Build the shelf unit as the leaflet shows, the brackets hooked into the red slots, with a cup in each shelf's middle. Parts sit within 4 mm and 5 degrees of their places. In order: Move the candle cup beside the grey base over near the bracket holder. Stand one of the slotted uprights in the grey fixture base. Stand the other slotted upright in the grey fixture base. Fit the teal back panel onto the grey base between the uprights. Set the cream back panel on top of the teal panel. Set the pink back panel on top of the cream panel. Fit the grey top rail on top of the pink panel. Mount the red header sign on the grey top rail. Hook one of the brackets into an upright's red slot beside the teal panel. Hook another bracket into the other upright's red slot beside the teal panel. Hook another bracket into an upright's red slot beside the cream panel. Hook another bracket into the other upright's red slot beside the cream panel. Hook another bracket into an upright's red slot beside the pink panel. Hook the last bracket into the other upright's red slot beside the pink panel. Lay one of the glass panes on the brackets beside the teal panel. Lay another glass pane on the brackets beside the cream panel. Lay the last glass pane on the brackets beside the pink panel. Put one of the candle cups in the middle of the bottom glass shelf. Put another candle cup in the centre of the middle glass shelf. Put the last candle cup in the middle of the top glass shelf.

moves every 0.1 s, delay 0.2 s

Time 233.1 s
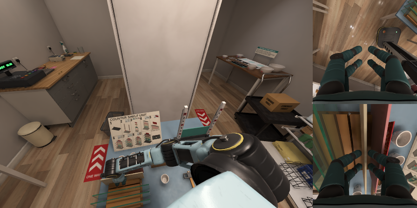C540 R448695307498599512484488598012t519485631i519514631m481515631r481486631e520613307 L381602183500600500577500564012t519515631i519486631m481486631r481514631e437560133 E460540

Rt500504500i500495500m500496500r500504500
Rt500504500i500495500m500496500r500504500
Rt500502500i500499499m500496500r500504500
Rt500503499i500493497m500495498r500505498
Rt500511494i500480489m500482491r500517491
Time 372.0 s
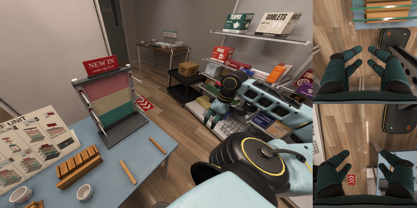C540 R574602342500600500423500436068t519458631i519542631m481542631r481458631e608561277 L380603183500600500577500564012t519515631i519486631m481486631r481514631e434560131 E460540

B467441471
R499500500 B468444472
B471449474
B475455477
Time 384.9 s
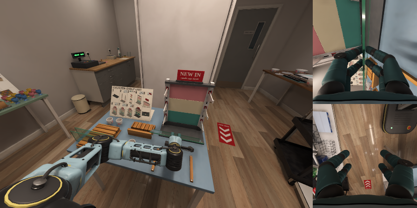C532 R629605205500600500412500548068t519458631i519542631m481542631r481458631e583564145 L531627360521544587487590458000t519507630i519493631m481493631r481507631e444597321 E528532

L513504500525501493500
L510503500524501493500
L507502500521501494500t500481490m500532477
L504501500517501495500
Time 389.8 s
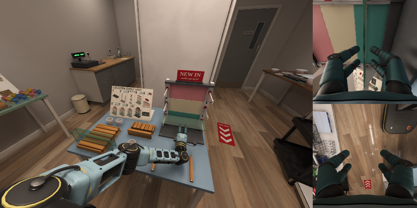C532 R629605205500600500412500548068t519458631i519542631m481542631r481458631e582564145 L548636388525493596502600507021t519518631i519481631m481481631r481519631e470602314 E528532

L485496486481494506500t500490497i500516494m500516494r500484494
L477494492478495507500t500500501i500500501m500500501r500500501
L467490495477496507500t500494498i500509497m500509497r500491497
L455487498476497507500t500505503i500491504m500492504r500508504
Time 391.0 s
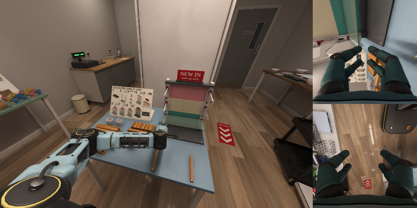C532 R629605205500600500412500548068t519458631i519542631m481542631r481458631e583564145 L510628380513555582485583446012t519514631i519486631m481486631r481514631e428588322 E528532

L428485504484500504500
L428486504484500503500
L427487504485500503500
L427488504485500502500
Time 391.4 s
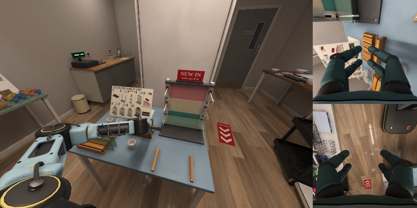C532 R629605205500600500412500548068t519458631i519542631m481542631r481458631e583564145 L486623381510570570481571432012t519514631i519486631m481486631r481514631e410576316 E528532

L427490503485500502500
L428491502485500502500
L428493501484500503500
L428495500484500503500
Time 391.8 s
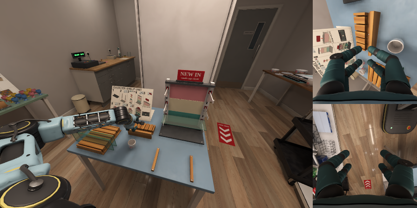C532 R629605205500600500412500548068t519458631i519542631m481542631r481458631e583564145 L463620383508582557478557421012t519514631i519486631m481486631r481514631e397564307 E528532

L428498499484500503500
L428501498484500502500
L428504496484500502500
L429507494484500502500
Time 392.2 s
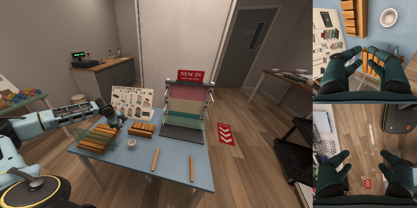C532 R629605205500600500412500548068t519458631i519542631m481542631r481458631e583564145 L439619383505591542476542412012t519514631i519486631m481486631r481514631e392557299 E528532

L430511492483500502500
L431516490483500503500
L433520487483501503500
L440522486484501503500
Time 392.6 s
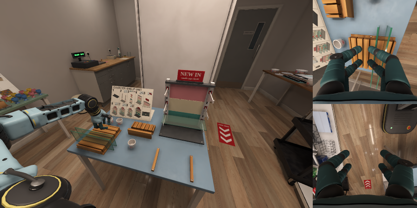C532 R629605205500600500412500548068t519458631i519542631m481542631r481458631e583564145 L415621381503597524476524406012t519514631i519486631m481486631r481514631e391554296 E528532

L450521487486500502500
L465516490490500502500
L481510494
hold
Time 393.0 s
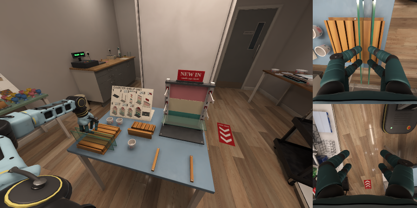C532 R629604205500600500412500548068t519458631i519542631m481542631r481458631e584564145 L395628377502600506475506403012t519514631i519486631m481486631r481514631e392557299 E528532

hold
hold
hold
L501505499499500500500
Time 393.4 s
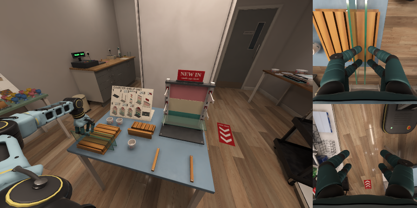C532 R629604205500600500412500548068t519458631i519542631m481542631r481458631e584564145 L390631376500600501474501403012t519514631i519486631m481486631r481514631e393559301 E528532

L501511499499500501500
L501518498
L501522499499500501500
L501522499
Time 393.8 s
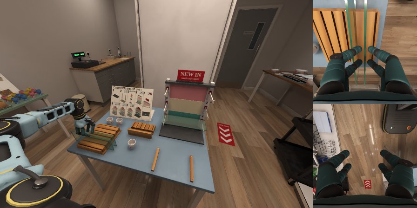C532 R629604205500600500412500548068t519458631i519542631m481542631r481458631e584564145 L390633376500600500474500403012t519514631i519486631m481486631r481514631e393559301 E528532

L500518499
L500511499
hold
hold
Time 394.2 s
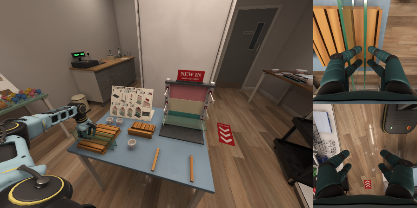C532 R629604205500600500412500548068t519458631i519542631m481542631r481458631e584564145 L390640375499600499474499403012t519514631i519486631m481486631r481514631e395562303 E528532

L500501500t500495500i500505500m500505500r500495500
hold
Lt500495500m500505500r500495500
Lt500495500i500505500m500505500r500495500
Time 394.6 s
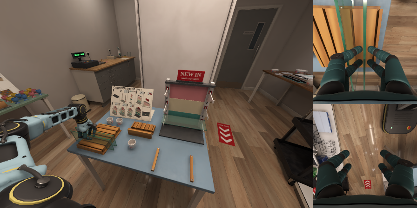C532 R629605205500600500412500548068t519458631i519542631m481542631r481458631e584564145 L390640375499600499474499403008t519512631i519488631m481488631r481512631e395562303 E528532

Lt500499500i500500501m500503500r500495500
Lt500492496i500512494m500512494r500488494
Lt500485491i500524486m500524486r500477486
Lt500479487i500533477m500533477r500469478
L500498499
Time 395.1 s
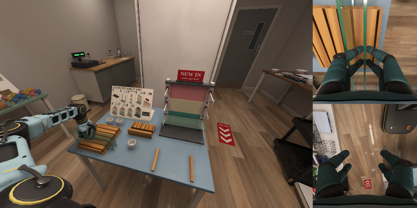C532 R629605205500600500412500548068t519458631i519542631m481542631r481458631e584564145 L390640375499600499474499403002t519509631i519491632m481491632r481508632e395562303 E528532

L500492499i500531479
L500484499
L500470499t500481489
L501458499
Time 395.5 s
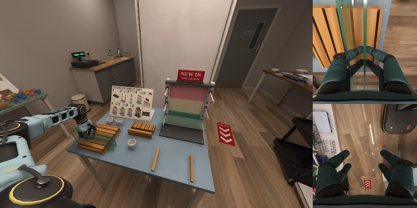C532 R629604205500600500412500548068t519458631i519542631m481542631r481458631e584564145 L390640375499600499474499403000t519507630i519492630m481492631r481507630e395562303 E528532

L501445499
L502438498
L506435496501500500500
L515437493503500499500
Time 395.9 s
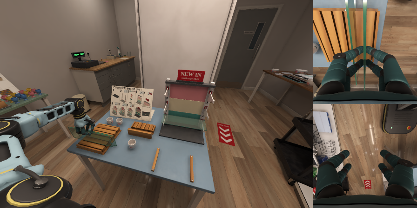C532 R629604205500600500412500548068t519458631i519542631m481542631r481458631e584564145 L390629375499600499474499403000t519507630i519492630m481492631r481507630e393559300 E528532

L530447491506500499500e490490482
L546459489508501498500e491490480
L559473488509501498500
L566482487508501498500
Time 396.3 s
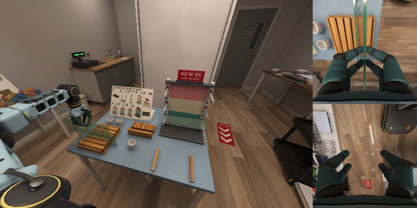C532 R629604205500600500412500548068t519458631i519542631m481542631r481458631e584564145 L394609374499600502474502403000t519507630i519492630m481492631r481507630e391554296 E528532

L569489488509501498500
L570493488509501497500
L570496489509501497500
L571497489509501497500
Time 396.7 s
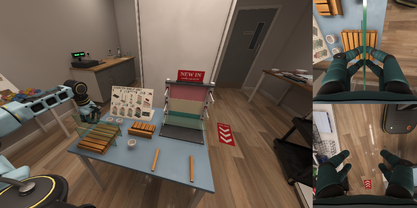C532 R629605205500600500412500548068t519458631i519542631m481542631r481458631e584564145 L414602371501599513473512404000t519507630i519492630m481492631r481507630e389552291 E528532

L571498489510502497500
L571499490510502497500
L571500490511501496500
L570501490511501496500
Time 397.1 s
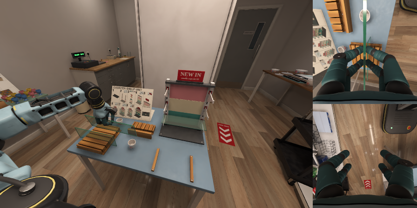C532 R629605205500600500412500548068t519458631i519542631m481542631r481458631e584564145 L436602368503597523473523407000t519507630i519492630m481492631r481507630e390553293 E528532

L570500490512501496500
L569500490512501497500
L569500491513501497500
L569501491514501496500
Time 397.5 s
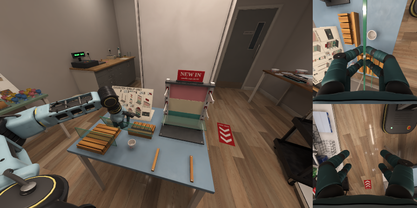C532 R629605205500600500412500548068t519458631i519542631m481542631r481458631e583564145 L459602365506594535473535410000t519507630i519492630m481492631r481507630e394558302 E528532

L569501491515501495500e540526536
L569501491516501495500e545524535
L569500491518501495500
L568500492520501495500
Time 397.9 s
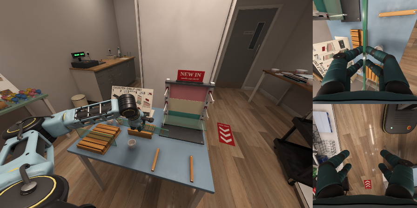C532 R629605205500600500412500548068t519458631i519542631m481542631r481458631e583564145 L482603363509587548473549417000t519507630i519492630m481492631r481507630e405567314 E528532

L566500492522501494500
L562499493523500493500
L556499494523500493500
L550498496523500493500t500482490i500531478
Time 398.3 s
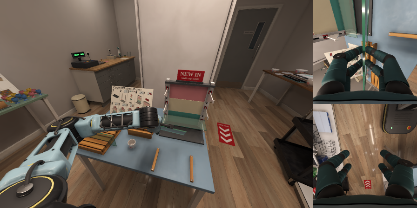C532 R629605205500600500412500548068t519458631i519542631m481542631r481458631e583564145 L505603361514574565476566429000t519507630i519492630m481492631r481507630e422575324 E528532

L543498497524501493500e538514505
L537498498524501493500e533512502
L531497498524501493500e528510500
L527497499523501492500e525510499
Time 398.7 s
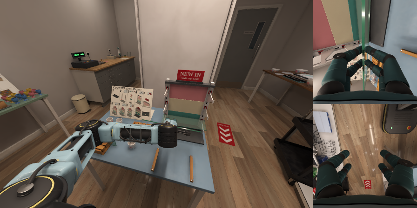C532 R629605205500600500412500548068t519458631i519542631m481542631r481458631e583564145 L523602360518554582482584449000t519507630i519492630m481492631r481507630e438582328 E528532

L524497500523501492500e522510498
L521497501524501492500e520509498
L518497501524501493500
L516497501523501493500
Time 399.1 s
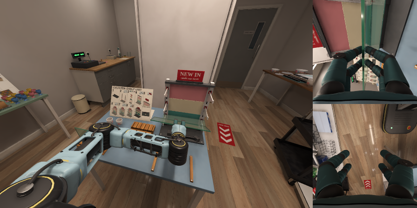C532 R629605205500600500412500548068t519458631i519542631m481542631r481458631e583564145 L533601360523529593490596472000t519507630i519492630m481492631r481507630e446585328 E528532

L513497501520501494500
L509497501516501494500
L505497500510501496500
Lt500483491i500532478m500532477r500471480
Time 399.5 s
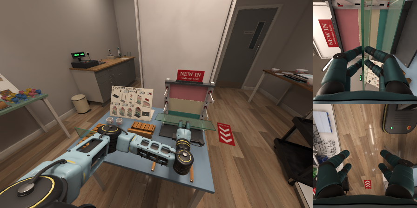C532 R629605205500600500412500548068t519458631i519542631m481542631r481458631e583564145 L539600361524503597498600497000t519507630i519492630m481492631r481507630e452588326 E528532

hold
L499499499501500500500
hold
L499498500501500500500
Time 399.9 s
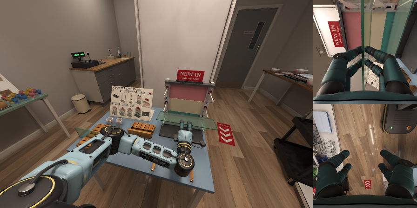C532 R629605205500600500412500548068t519458631i519542631m481542631r481458631e583564145 L541599361525494597502600505000t519507630i519492631m481492631r481507630e454589326 E528532

L499497503
L500495509502500499500
L503494519
L506495529e504492503
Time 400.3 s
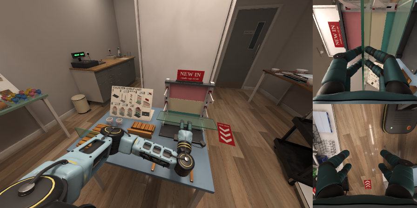C532 R629605205500600500412500548068t519458631i519542631m481542631r481458631e583564145 L541599361525494597501600506000t519507630i519492631m481492631r481507630e454589326 E528532

L508496537
L509497541
L509498543
L509498544
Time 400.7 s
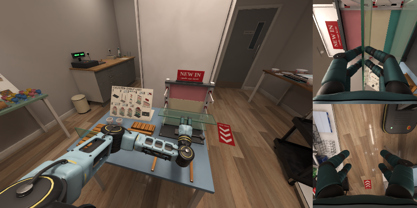C532 R629605205500600500412500548068t519458631i519542631m481542631r481458631e583564145 L544598371525493597502600507000t519507630i519492631m481492631r481507630e455587327 E528532

L509499543e513492502
L508500540
L506502532i500532477m500533476r500471481
L504506522
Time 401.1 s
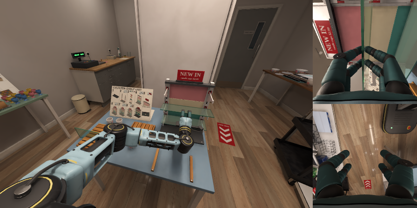C532 R629605205500600500412500548068t519458631i519542631m481542631r481458631e583564145 L548598385525493597502600507000t519507630i519492631m481492631r481507630e459586327 E528532

L501508513
L500509506
L499509502
L499509500
